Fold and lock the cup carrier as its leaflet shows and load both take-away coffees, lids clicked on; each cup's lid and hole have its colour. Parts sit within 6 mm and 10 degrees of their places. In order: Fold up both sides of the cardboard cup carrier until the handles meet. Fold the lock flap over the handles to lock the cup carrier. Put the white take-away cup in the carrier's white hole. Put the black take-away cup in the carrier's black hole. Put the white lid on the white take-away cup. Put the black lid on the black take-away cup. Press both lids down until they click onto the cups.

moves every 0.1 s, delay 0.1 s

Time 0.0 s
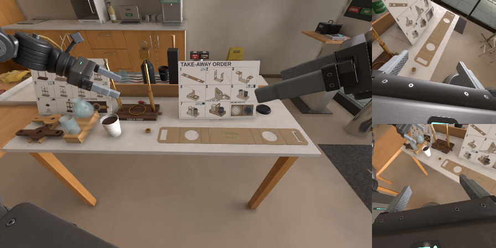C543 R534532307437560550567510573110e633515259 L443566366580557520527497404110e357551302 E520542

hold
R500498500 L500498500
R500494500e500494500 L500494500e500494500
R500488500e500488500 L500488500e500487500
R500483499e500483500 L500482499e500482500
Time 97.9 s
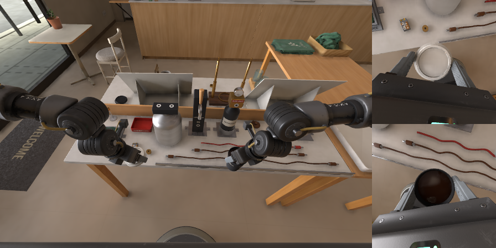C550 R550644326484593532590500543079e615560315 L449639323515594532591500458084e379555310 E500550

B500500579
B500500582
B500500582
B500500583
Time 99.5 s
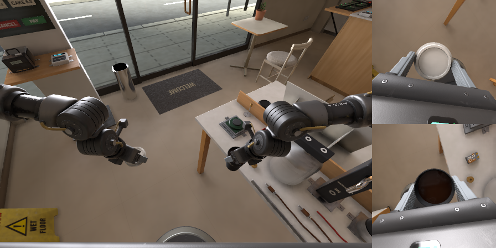C550 R550644326485593532590500543079e618560312 L449639323515593532591500458084e382555314 E500550

B500500556
B500500551
L501500500 B500500547
B500500541
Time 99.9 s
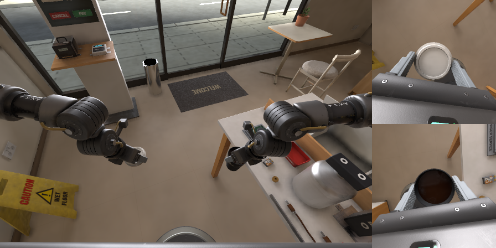C550 R550644326485593532590500543079e618560312 L449639323515593532591500458084e382555314 E500550

B500500535
R501499499 B500500529
B500500523
B500500517
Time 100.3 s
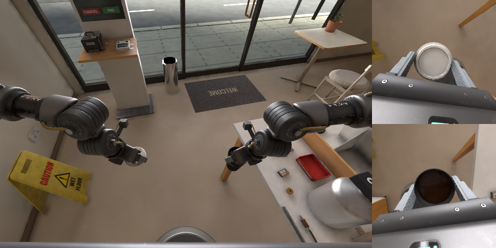C550 R550644326485593532590500543079e618560312 L449639323515593532591500458084e382555314 E500550

R501499499 L501500500 B500500512
hold
R501499500 L501499500 B503500502
B509500504
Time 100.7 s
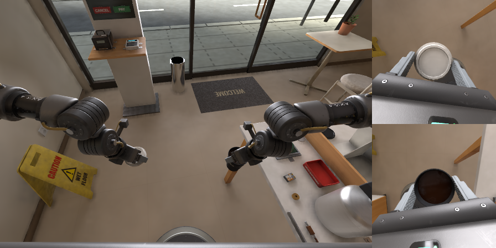C550 R550644325485593532590500543079e619560312 L449639324515593532591500458084e383555315 E500550

B518501508
L500502502500501500500 B528501511
B536501513
R499501503 L499502503 B542501516
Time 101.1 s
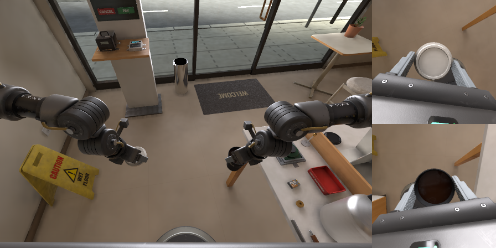C550 R550644326484593533590500543079e618560313 L449639324515593533590501457084e382555316 E500550

B549501519
B556501522
B561502525
B563502527
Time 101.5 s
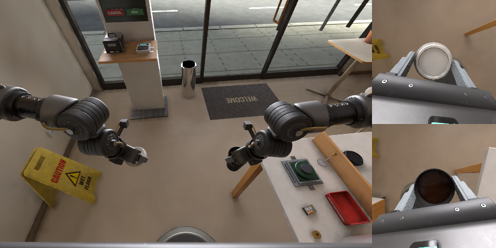C550 R550644326484593533590500543079e617560318 L449639324515593533590501457084e381555317 E500550

L498501502 B566502526
R499499500 B568502527
B569502528
B568502527
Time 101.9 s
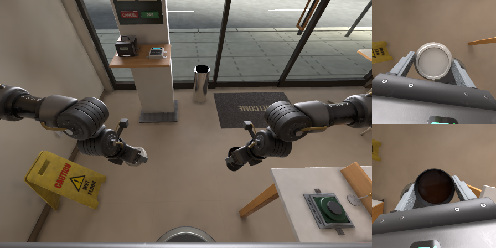C550 R550644326485593532590500543079e617560316 L449639323515593532590500457084e381555317 E500550

B567502527
B564502526
B559501524
B554501521
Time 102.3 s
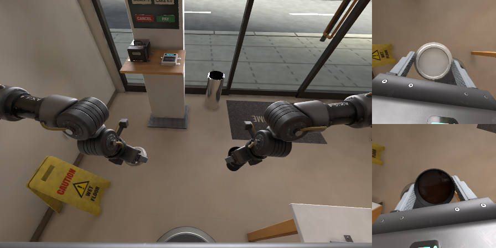C551 R550644325485593532590500543079e618560311 L449639323515593532590500457084e382555313 E500550

B548501520
B542501518
L500499499 B534501514
B526501511
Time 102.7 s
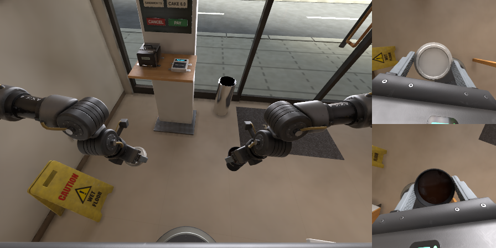C551 R550644325485593532590500543079e618560313 L449639323515593532590500457084e382555314 E500550

B517500506
R501498496 B509500503
B504500501
B505500498
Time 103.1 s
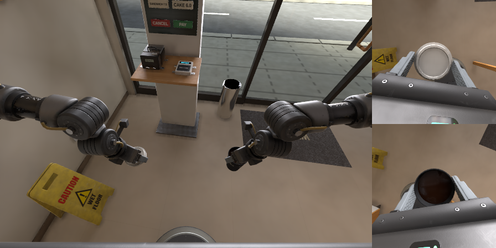C551 R550644325485593532590500543079e619560311 L449639323515593532590500457084e382555314 E500550

L500500499 B510500493
B515500487
B521500481
B526500476
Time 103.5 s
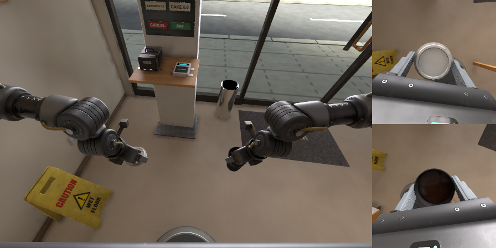C550 R550644326485593533590500543079e620561312 L449639324515593533590500457084e384555317 E500550

B531499471
R501499500500501500500 B536499466
R501499500 L501500501 B541499464
B544498461
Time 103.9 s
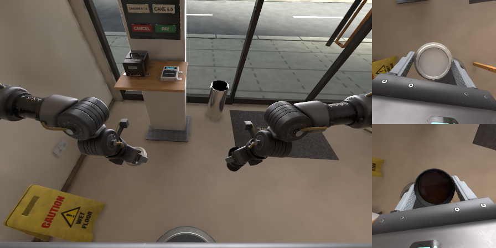C550 R550644326485593533591500542079e619560313 L449639324515593533590500457084e384555319 E500550

B548498456
B553498454
B557497451
B559497447
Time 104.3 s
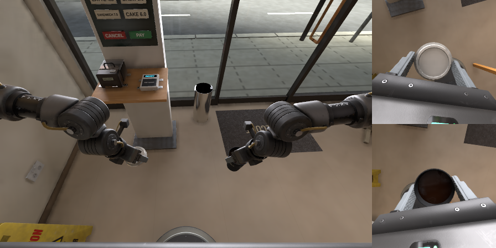C550 R550644326485593533591500542079e619560312 L450639324515593532590500457084e383555315 E500550

B563496445
B565496444
B567496443
B568496443
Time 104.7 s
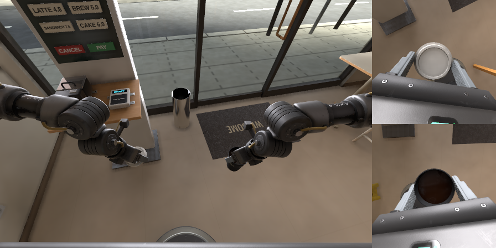C550 R550644325485593533591500542079e619560312 L450639324515593532590500457084e383555314 E500550

R501499499 B571496440
B572495439
B573495438
B574495439
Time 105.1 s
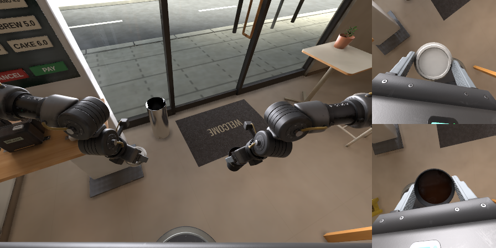C550 R551644325485593533591500542079e621560313 L450639324515593532590500457084e386555321 E500550

B574495440
L501499499 B573495439
B572495440
B571496442
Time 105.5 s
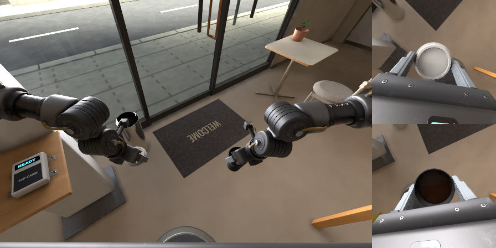C551 R550644325485593532591500542079e621560312 L450639324515593532590500457084e385555321 E500550

B570496442
B568496442
B565496445
B563496447
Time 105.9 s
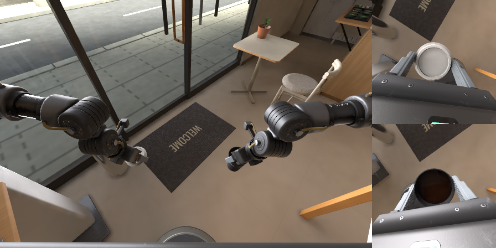C551 R550644325485593532591500542079e621560312 L450639323515593532590500457084e385555320 E500550

B560496449
B557497453
B554497457
B550497459
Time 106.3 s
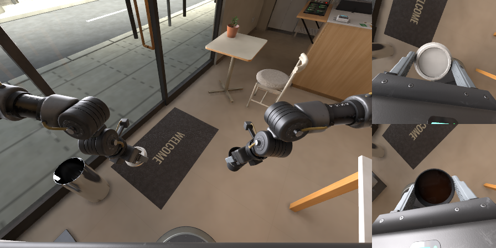C550 R550644325485593532591500542079e618560311 L450639324515593532590500457084e383555314 E500550

B545497463
L500499498 B541498468
B537498473
B532499477
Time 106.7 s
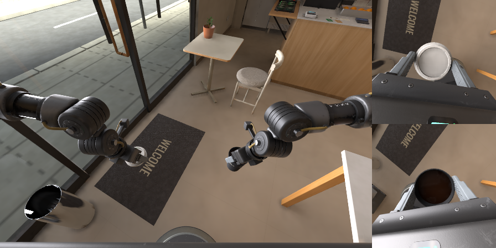C551 R550644325485593532591500542079e619560311 L449639324515593532590500457084e384555317 E500550

R499499499 B527499481
B522499486
R499498499 L499499498 B517499489
B512499493
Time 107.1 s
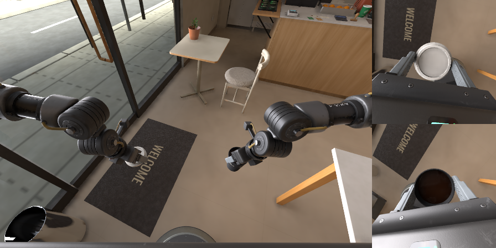C551 R550644325485593532591500542079e618560311 L449639323515594532590500457084e383555314 E500550

B507499496
hold
B502499498
B505499495
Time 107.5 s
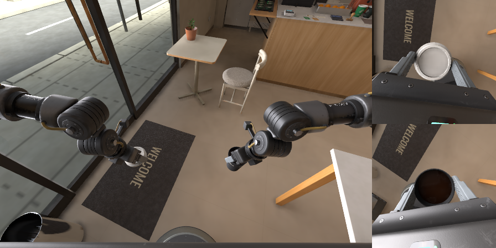C551 R550644325485593532591500542079e618560311 L449639323515593532590500457084e383555314 E500550

B509499493
B513499493
B517499493
B520499494
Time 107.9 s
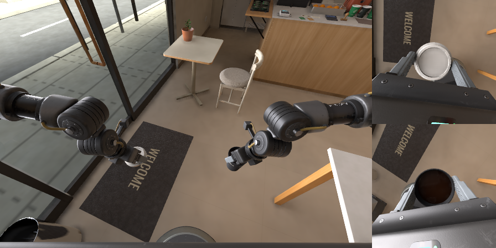C550 R550644326485593533591500542079e618560312 L449639324515593533590500457084e382555315 E500550

B522500494
B526500493
B529500491
B533500489
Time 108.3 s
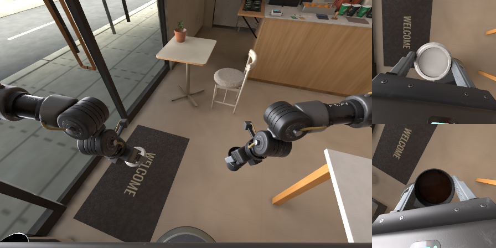C550 R550644326485593533591500542079e618560312 L449639324515593532590500457084e383555315 E500550

B535500488
B538500485
B541500483
B545500481
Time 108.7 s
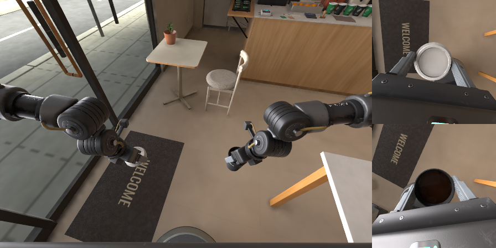C550 R550644326485593533591500542079e619560313 L449639324515593532590500457084e383555318 E500550

B547500479
R501500500 B550500476
B552500474
L501500500 B555499471
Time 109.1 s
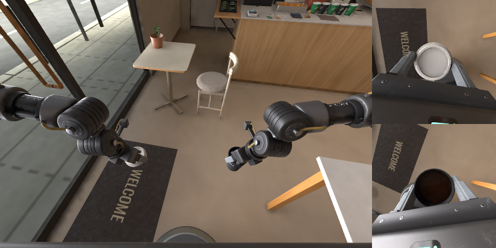C550 R550644325485593533591500542079e619560313 L449639324515593532590500457084e384555319 E500550

B556499469
B558499468
B561499467
B563499464
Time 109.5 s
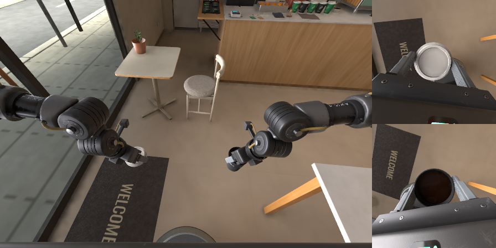C550 R550644325485593533591500542079e618560312 L449639324515593532590500457084e383555314 E500550

B566498463
B566498462
B568498463
B569498463
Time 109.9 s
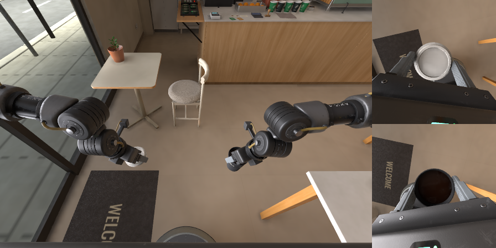C550 R550644325485593532591500542079e619560311 L450639324515593532590500457084e383555314 E500550

B571498460
B572497459
B573497459
B575497460
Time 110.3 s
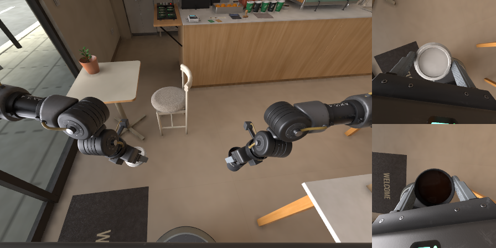C550 R550644325485593532591500542079e620560314 L450639324515593532590500457084e385555320 E500550

B575497460
B575497460
B575497460
B575497459
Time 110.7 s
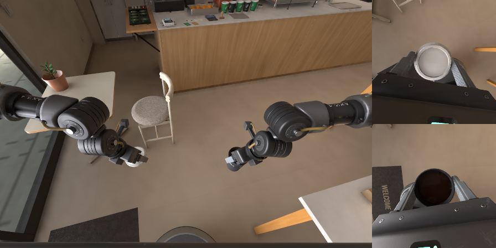C550 R550644325485593532591500542079e620560314 L449639324515593532590500457084e384555320 E500550

B575497459
B574497460
B575497460
B574497461
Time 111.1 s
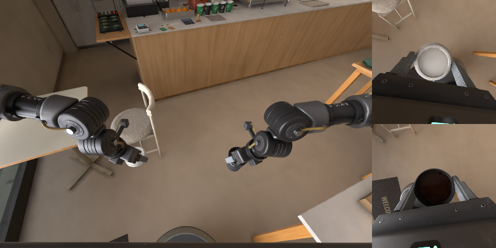C550 R550644325485593532591500542079e620560314 L449639324515593532590500457084e384555320 E500550

B574497461
B573497460
B572497461
B571497462
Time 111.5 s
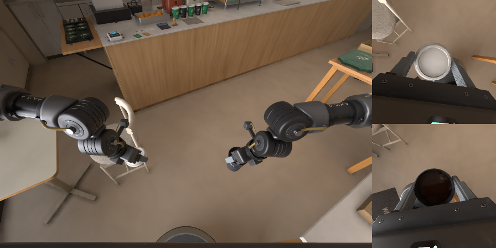C550 R550644325485593532591500542079e620560314 L450639324515593532590500457084e384555320 E500550

B569497463
B569497463
B567498465
B565498467
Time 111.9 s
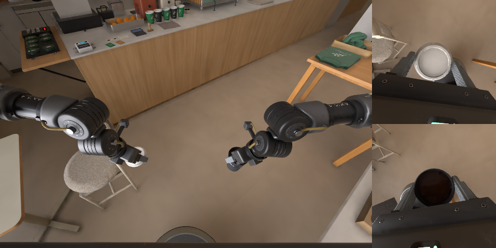C550 R550644325485593532591500542079e619560311 L449639324515593532590500457084e383555314 E500550

B563498466
B561498467
B559498469
B558498470
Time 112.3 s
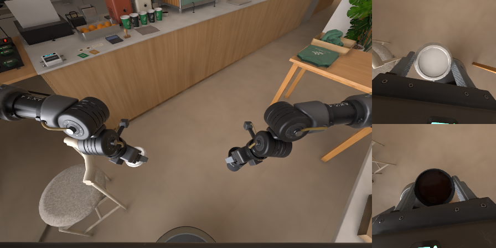C551 R550644325485593532591500542079e618560311 L449639324515593532590500457084e383555314 E500550

B555498471
B553498473
B549499475
B548499476
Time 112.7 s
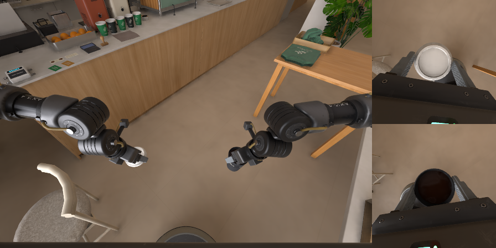C551 R550644325485593532591500542079e619560313 L449639323515593532590500457084e383555317 E500550

B544499477
B542499478
B539499481
B536499482
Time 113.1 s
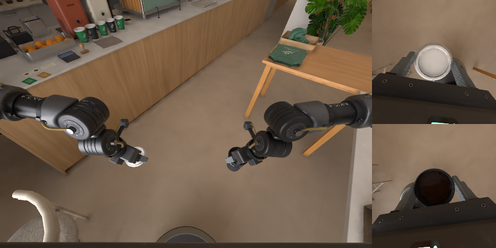C551 R550644325485593532591500542079e618560311 L449639324515593532590500457084e383555314 E500550

R499499499 B533499484
L499499498 B530499486
B526500488
B523500490
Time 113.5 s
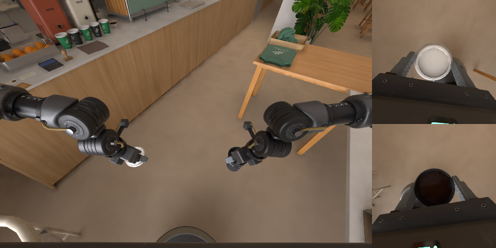C551 R550644325485593532591500542079e618560312 L449639323515593532590500457084e383555315 E500550

B520500490
R500498499 B517500491
B513500493
B510500494
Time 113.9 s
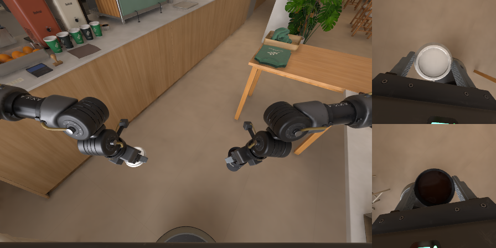C551 R550644325485593532591500542079e618560312 L449639323515593532590500457084e382555314 E500550

B506500495
B503500496
B501500494
B502500487
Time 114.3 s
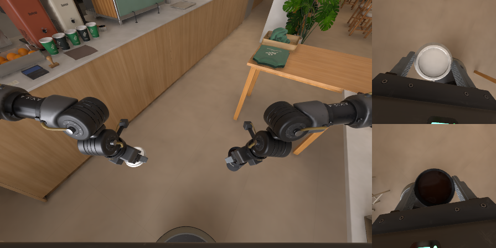C550 R550644325485593532591500542079e618560311 L449639323515593532590500457084e383555314 E500550

B505500477
R502500500 L502500501 B507500467
B509499459
B511499451
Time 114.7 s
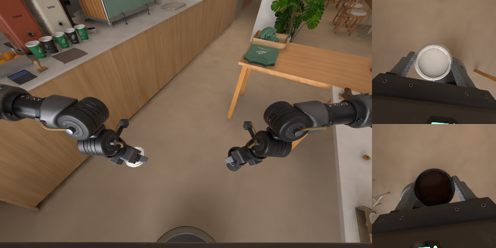C550 R550644325485593533591500542079e620560310 L450639324515593532590500457084e385555317 E500550

B513499444
B514499439
R500499499 L500500500 B515499431
B516499429
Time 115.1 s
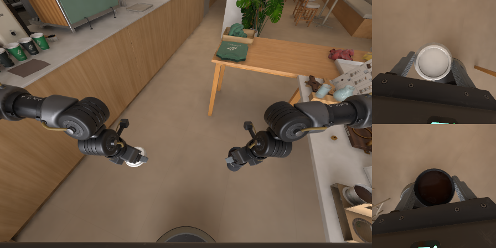C550 R550644325485593533591500542079e619560312 L450639324515593532590500457084e383555314 E500550

B517499425
B517498422
R501499499 B517498421
L501499499 B517498424
